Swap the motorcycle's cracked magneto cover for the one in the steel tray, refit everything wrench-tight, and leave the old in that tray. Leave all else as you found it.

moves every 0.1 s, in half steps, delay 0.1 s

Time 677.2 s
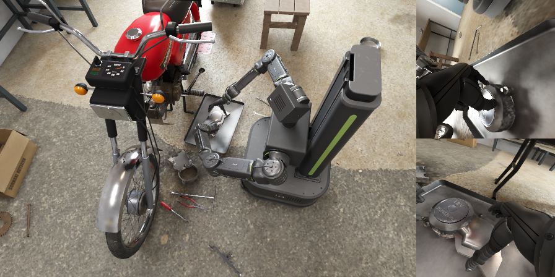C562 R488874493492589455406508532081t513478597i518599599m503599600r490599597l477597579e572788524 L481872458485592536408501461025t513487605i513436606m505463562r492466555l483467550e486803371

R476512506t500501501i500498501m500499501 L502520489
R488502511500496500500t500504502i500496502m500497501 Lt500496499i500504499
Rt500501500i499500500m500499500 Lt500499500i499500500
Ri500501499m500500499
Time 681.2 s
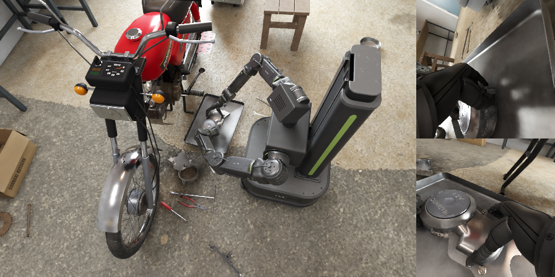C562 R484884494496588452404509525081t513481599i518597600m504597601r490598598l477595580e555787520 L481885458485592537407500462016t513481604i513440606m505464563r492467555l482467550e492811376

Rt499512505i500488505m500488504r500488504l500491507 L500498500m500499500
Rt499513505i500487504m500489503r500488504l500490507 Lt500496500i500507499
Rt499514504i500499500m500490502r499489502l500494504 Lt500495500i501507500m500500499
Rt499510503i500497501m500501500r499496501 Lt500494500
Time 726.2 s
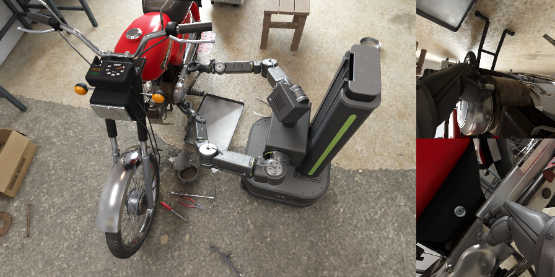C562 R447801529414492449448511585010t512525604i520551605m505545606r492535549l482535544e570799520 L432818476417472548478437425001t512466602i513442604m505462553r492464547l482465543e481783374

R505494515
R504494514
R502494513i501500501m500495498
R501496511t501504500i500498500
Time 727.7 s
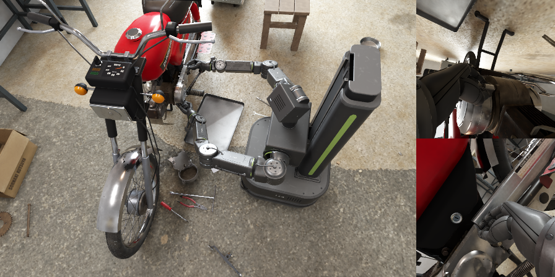C562 R448801533414492449449511585002t513530604i520547605m505542606r492534550l482534545e570801519 L432819476417472548479437425001t512465602i513442605m505462553r492464547l482465543e481783374

Rm500496499
Rt500504499i500498500
Rm500496498r500501499l500500499
Rt501505499m499495498
Ri500498500e497514495
Rm499494498
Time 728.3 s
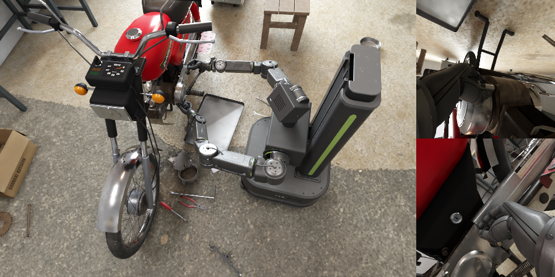C562 R448801533414492449449511585000t513531604i520545605m506541606r492535550l482534545e570801519 L432819476417472548479437425001t512466602i513442605m505462553r492464547l482465543e481783374

R500496497t500504499i500499499m500494497e493534483
Rl500500501e490548475
R500498494500502500500r500499501e488562465
R501498493500508497500e488560463
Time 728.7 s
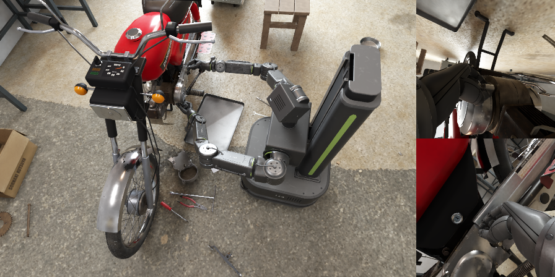C562 R448800533414492449448511585000t513533603i519543604m506541606r492535550l482534545e569806517 L432819476417472548478437425001t512466602i513442605m505462553r492464547l482465543e481783374

R501496490500516497500
R502496491500528497500
R504498493500540497500
R505500494500548494500
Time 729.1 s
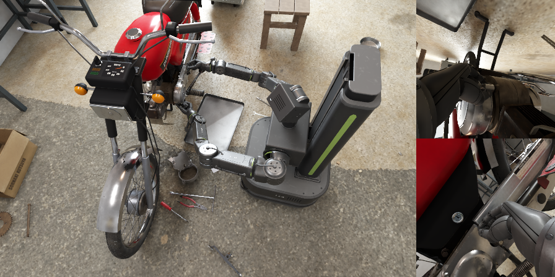C562 R448800532411494455454511588000t513534603i520544604m506542607r492534551l482534546e567817509 L432819476417472548479437425001t513466602i513442605m505462553r492464547l482465543e481783374

R508500494500552494500m498492496
R507498492501552493500
R508496491501550493500m499493496e428542381
R505496488501548490500t501503499m500494497e437524405
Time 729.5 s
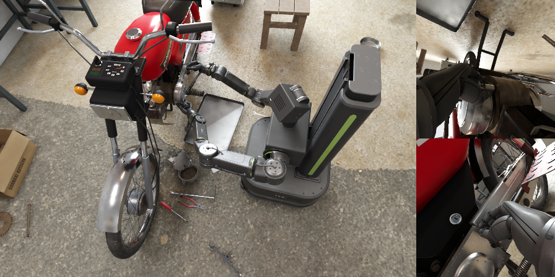C562 R449801532402497481480512597000t512534603i520544604m505542607r492534551l482534546e556833487 L432819476417472548478437425001t512466602i513442605m505462553r492464547l482465543e481783374

R502494486499546486500e449510431
R500492482500542482500m499495497e456498459
R497488476500536476500t500504499i499499500m498494497e463488481
R494488473500524482500t500505498i499498500m498492496r499501499l500500499e476488495
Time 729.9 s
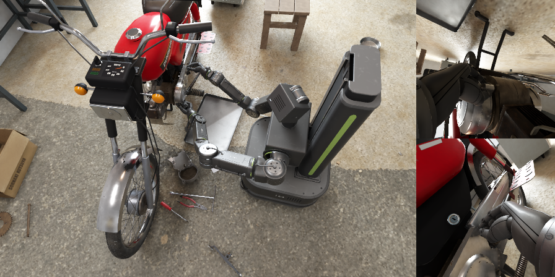C562 R449801531400505507508512599000t513535603i520544604m506541606r492534551l482534546e547836475 L432819476417472548479437425001t512466602i513442605m505462553r492464547l482465543e481783374

R491490471499512489500t500506498l500501499e484490500
R488494471t501506498i500497499m499488494r500501498e493494505
R487496473t501506497i499495497m499486492r500501498l500501499e496496507
R487496478i499492497l500500498e498496506
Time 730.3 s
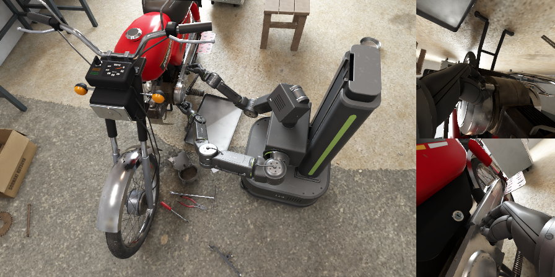C562 R449800528403514518520511597000t513539602i520548606m504548609r491535550l482534545e544834474 L432819476417472548479437425001t513466602i513442605m505462553r492464547l482465543e481783374

R492496485500498500500i498492497m504487492r500501498
Rt501503499m502499498l500500499 Lt508469479
Rr500500499
Rt499494504i500497501m501505503r500497508l501498507 L500496500
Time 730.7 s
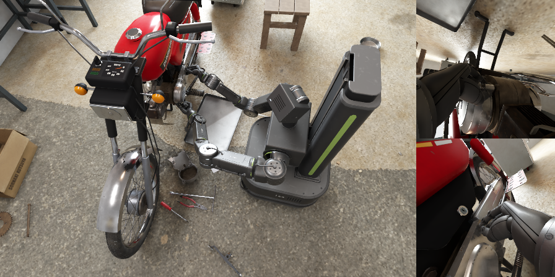C562 R447799525403514518519511598000t514540600i520545605m504536603r492536548l481535543e544834475 L432818476417472548479437425001t512466602i513442605m505462553r492464547l482465543e481783374

Ri501497501m500505503
Rt498496503
Rt498496501i500497499m500503501
Rt498500499i499495498m500501500r500501499l500501499
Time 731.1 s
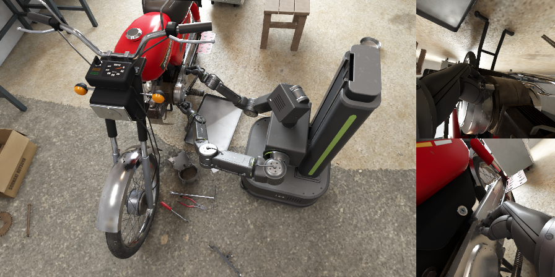C562 R447800525403514518519511598000t514538603i521545606m505539604r492533555l482532549e544834475 L432819476417472548478437425001t513466602i513442605m505462553r492464547l482465543e481783374

Rr500500498
Rr500500498l500500498
Rr500500498l500500498e500498506
R500498500500502500500e504498511
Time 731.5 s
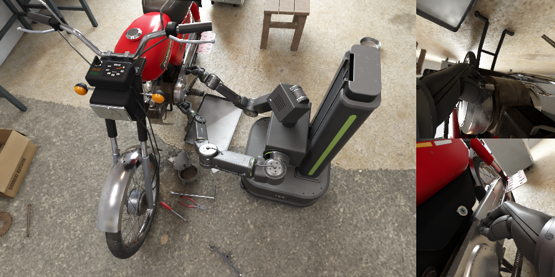C562 R447799525403514518519511598000t514538602i521543606m505539604r492534553l482533548e544834475 L432819476417472548478437425001t513466602i513442605m505462553r492464547l482465543e481783374

R497498500r500501498l500501498
hold
R496498499t499499500
hold
